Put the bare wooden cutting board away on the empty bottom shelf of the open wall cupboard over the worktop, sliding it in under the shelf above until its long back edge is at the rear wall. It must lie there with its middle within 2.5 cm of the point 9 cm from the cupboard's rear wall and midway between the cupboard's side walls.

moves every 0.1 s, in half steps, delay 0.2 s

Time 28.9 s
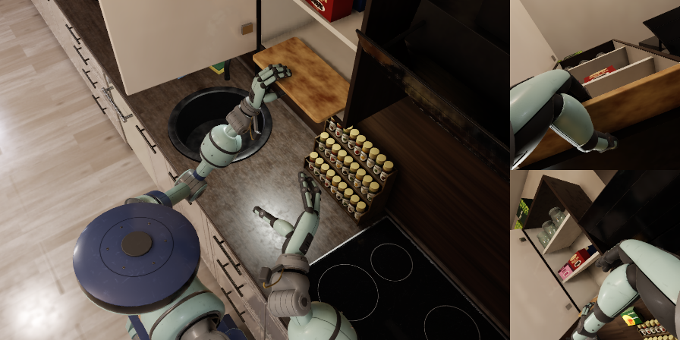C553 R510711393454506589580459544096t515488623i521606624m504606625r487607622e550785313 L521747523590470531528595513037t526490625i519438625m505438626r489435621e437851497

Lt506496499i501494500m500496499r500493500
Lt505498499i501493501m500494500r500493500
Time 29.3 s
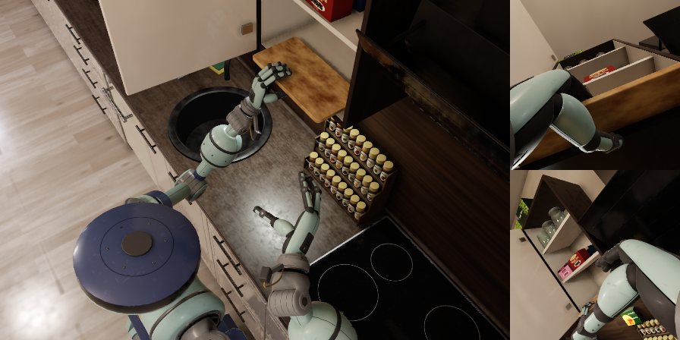C553 R510711393454506589580459544096t515488623i521606624m504606625r487607622e550785313 L521748523590470531528595513042t534490624i520432625m505433625r488427622e437851497

Lt505500499i500494500m500493501r499494500
Lt505500499i500494500m500493501
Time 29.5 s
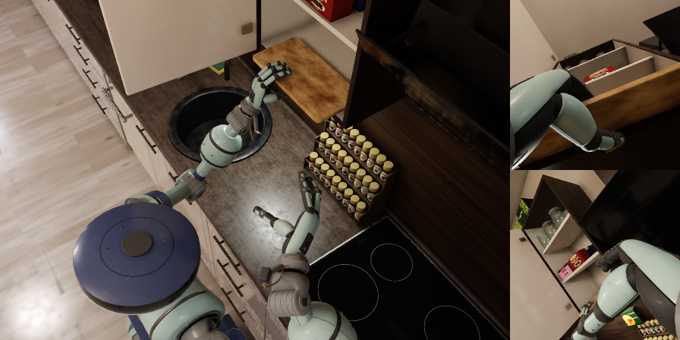C553 R510711393454506589580459544096t515488623i521606624m504606625r487607622e550785313 L521748523590470531528595513046t537489624i521427626m505429625r488423622e437851497

L497498499t505500499i500494500m499493500r500498500
Lt505500499m499494500
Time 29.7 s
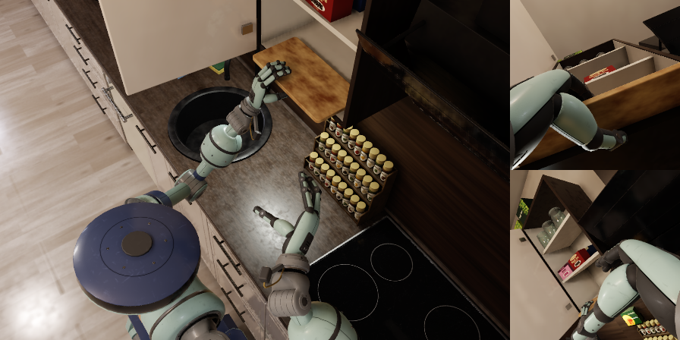C553 R510711393454506589580459544096t515488623i521606624m504606625r487607622e550785313 L521748523590470531528595513050t540489623i521423626m505425625r487418622e437851497

Lt505500499
Lt504500499
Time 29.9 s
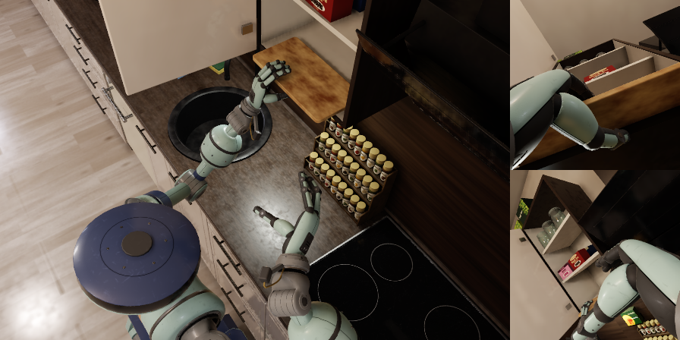C553 R510711393454506589580459544096t515488623i521606624m504606625r487607622e550785313 L521748523590470531528595513054t543489622i521419626m504421626r487417622e437851497

Lt504500499
Lt504499499
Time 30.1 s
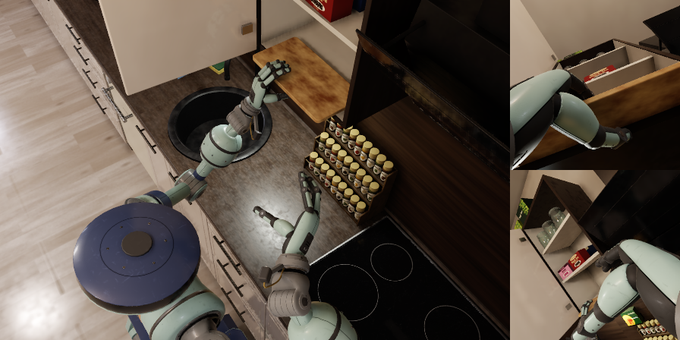C553 R510711393454506589580459544096t515488623i521606624m504606625r487607622e550785313 L521748523590470531528595513057t546489622i521417626m504417626r487417622e437851497

L496498493499500503500t508499498
L490496485496498508500t507499498
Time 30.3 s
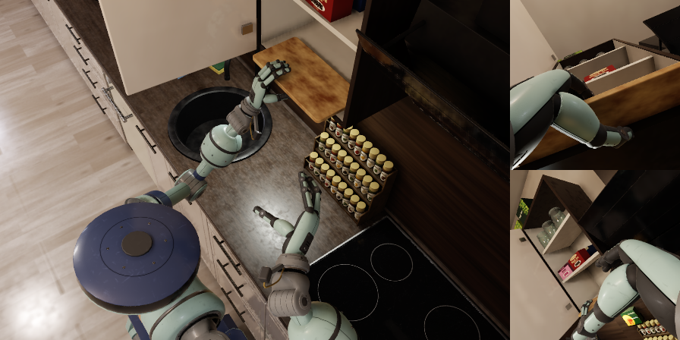C553 R510711393454506589580459544096t515488623i521606624m504606625r487607622e550785313 L521748523590470531528595513057t549489621i521417626m504417626r487417622e437851497

L484496477489496512500t507499497
L481494472487496516500t507499497
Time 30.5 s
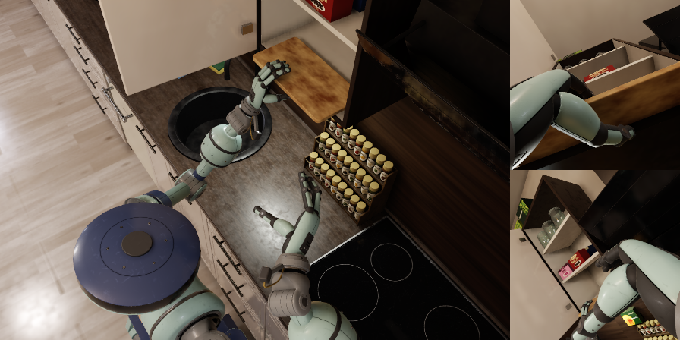C553 R510711393454506589580459544096t515488623i521606624m504606625r487607622e550785313 L521748523591472531526596512056t554488620i521417626m504417626r487417622e437851497

L479494469486496519500t507500497
L478494467485496520500t507500497
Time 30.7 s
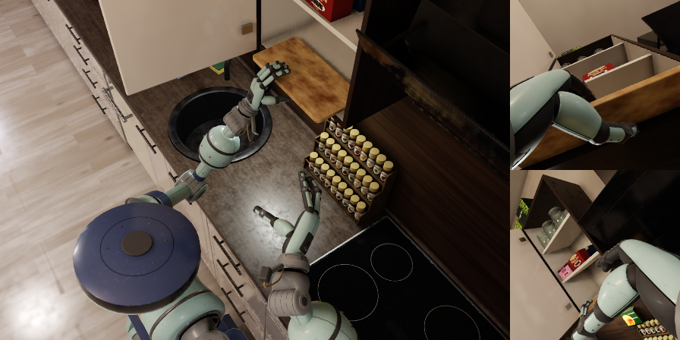C553 R510711393454506589580459544096t515488623i521606624m504606625r487607622e550785313 L519748520591478534521598508056t558488618i521417626m504417626r487417622e438852496

L478494467483496521500t507499497
L478494467483496521500t507499497
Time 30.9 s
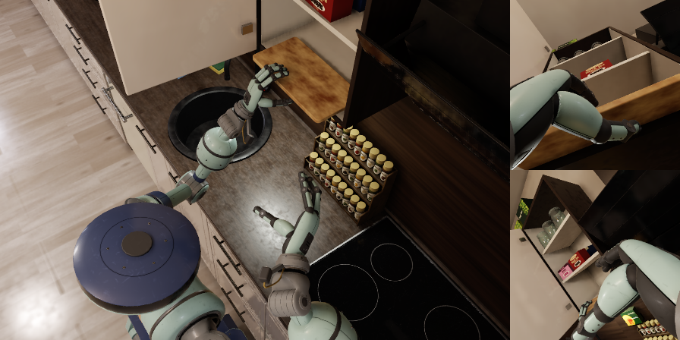C553 R510711393454506589580459544096t515488623i521606624m504606625r487607622e550785313 L518748518592485536515599504055t561487617i521417626m504417626r487417622e438851496

L478494467485496520500t507499496
L479494469486496522500t506499496
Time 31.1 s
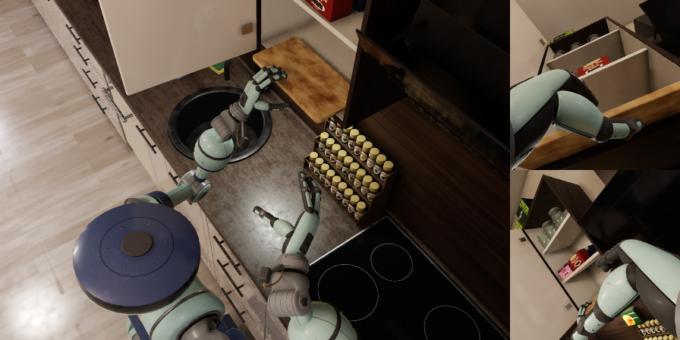C553 R510711393454506589580459544096t515488623i521606624m504606625r487607622e550785313 L515748514592497538505600496055t567487614i521417626m504417626r487417622e441849496

L481494472484496523500t506499496
L483498478483496521500t506499496
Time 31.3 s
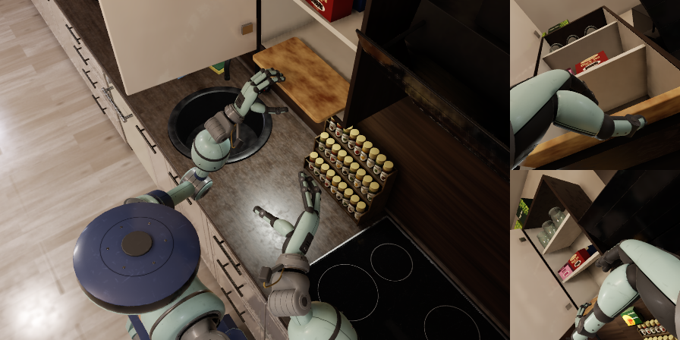C553 R510711393454506589580459544096t515488623i521606624m504606625r487607622e550785313 L513748510592506540498599490054t571486612i521417626m504417626r487417622e443845498

L487502485483496521500t506498496
L488502489484496523500t506498496
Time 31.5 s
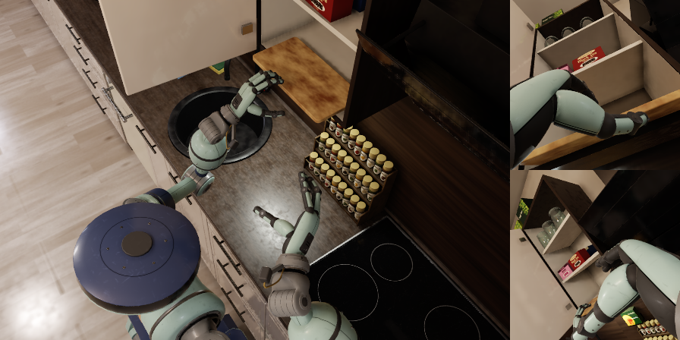C553 R510711393454506589580459544096t515488623i521606624m504606625r487607622e550785313 L511748508590516540489598484054t575486609i521417626m504417626r487417622e445840499

L489502491484494523500t506498496
L490502492485494520500t506498496
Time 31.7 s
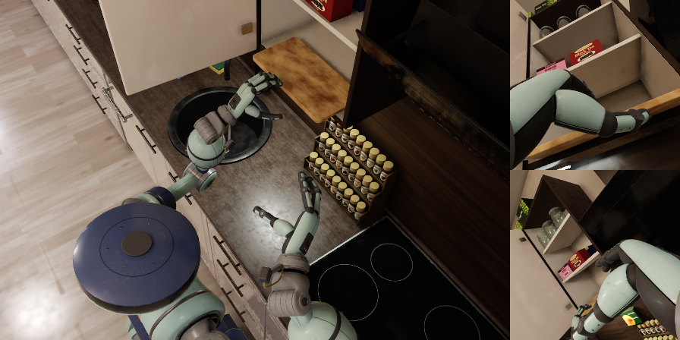C553 R510711393454506589580459544096t515488623i521606624m504606625r487607622e550785313 L511749506588524540484596479053t578485607i521417626m504417626r487417622e446838500

L490502492485496520500t506498495
L490504492483496521500t506498495
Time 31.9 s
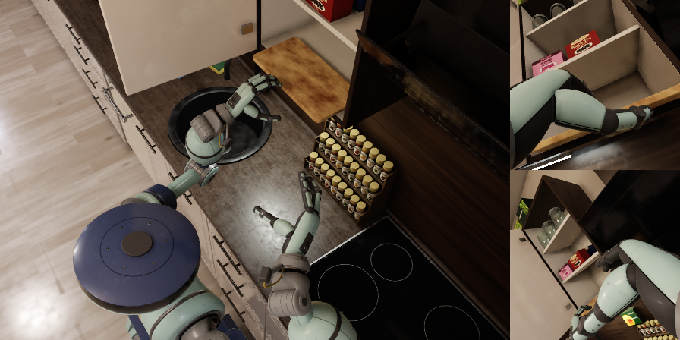C553 R510711393454506589580459544096t515488623i521606624m504606625r487607622e550785313 L510749506585534540476593473052t582484605i521417626m504417626r487417622e448833502

L493502493485496520500t505498495
L497502495488496518500t505498495
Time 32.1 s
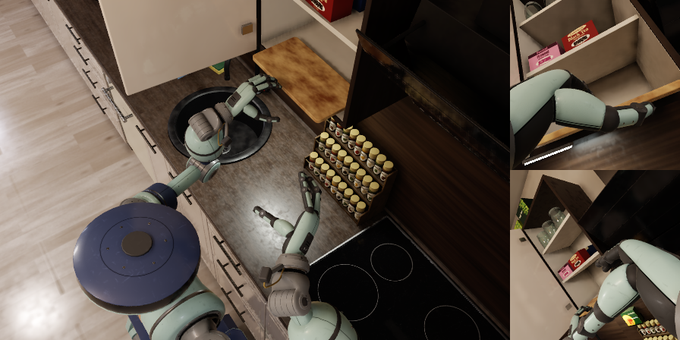C553 R510711393454506589580459544096t515488623i521606624m504606625r487607622e550785313 L508751505581544539468588465050t586482601i521417626m504417626r487417622e450825503

L500502500490498514500t505498495
L504502502492498510500t505498495
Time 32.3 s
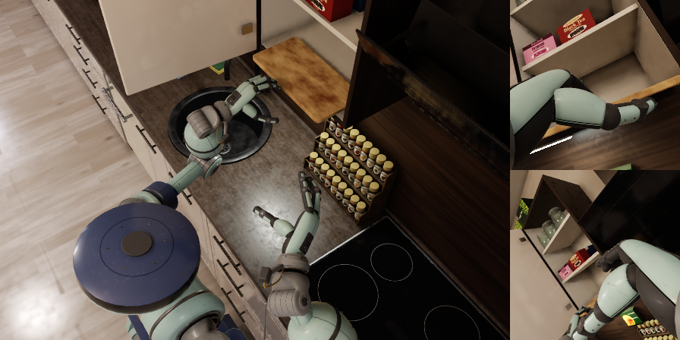C553 R510711393454506589580459544096t515488623i521606624m504606625r487607622e550785313 L508751504577551538464585461049t589481599i521417626m504417626r487417622e451823503

L504500502t505498495
L502498499498500501500t505498495
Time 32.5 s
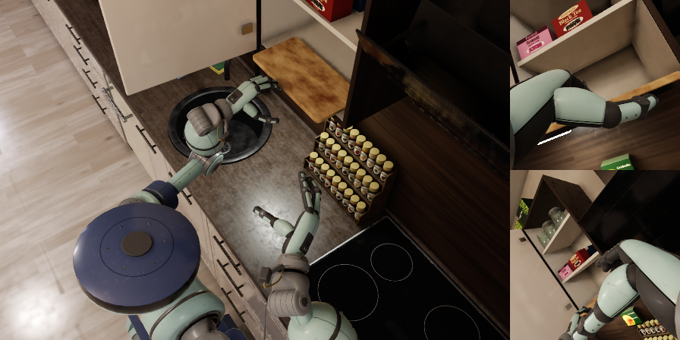C553 R510711393454506589580459544096t515488623i521606624m504606625r487607622e550785313 L508752505574557536459580457047t593479595i521417626m504417626r487417622e453819503

Lt505497493
Lt507496490
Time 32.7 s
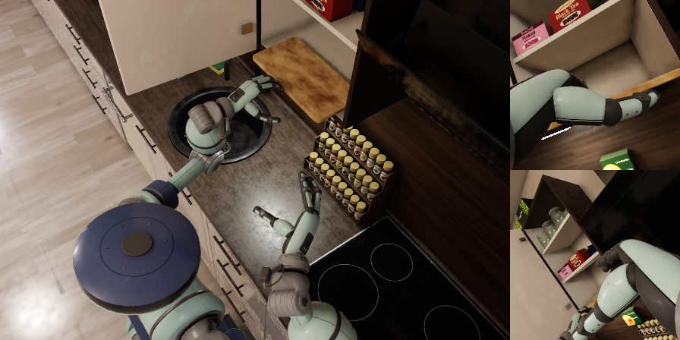C553 R510711393454506589580459544096t515488623i521606624m504606625r487607622e550785313 L509753505572559536458579456047t595479593i521417626m504417626r487417622e453819503

Lt508495488
L498496501t507495488
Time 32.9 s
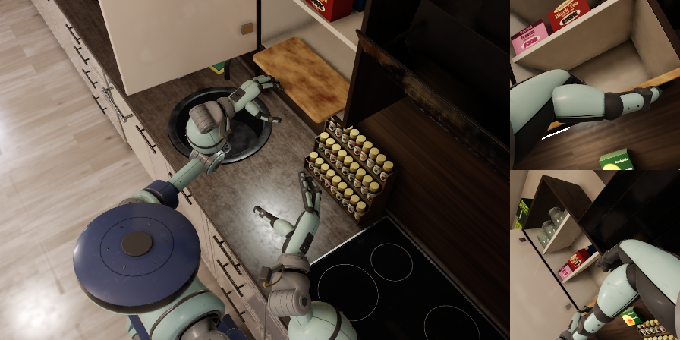C553 R510711393454506589580459544096t515488623i521606624m504606625r487607622e550785313 L509753505572559536458579455045t599477589i521417626m504417626r487417622e453819503

L504496507498500501500t506495489
L516496513t505495490
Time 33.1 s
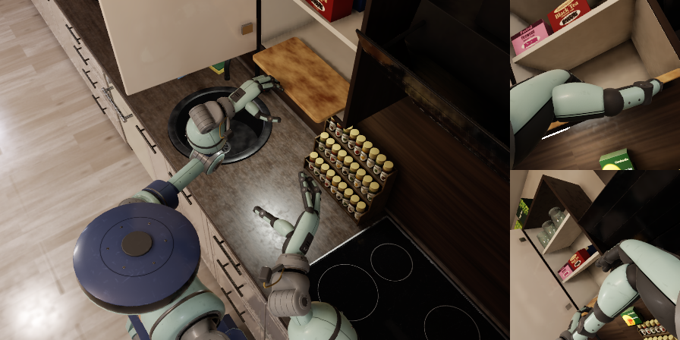C553 R510711393454506589580459544096t515488623i521606624m504606625r487607622e550785313 L509752505572559536458579455042t604474582i521417626m504417626r487417622e453819503

L528496517499502503500t504496492
L538498525498502504500t503496492m501500499
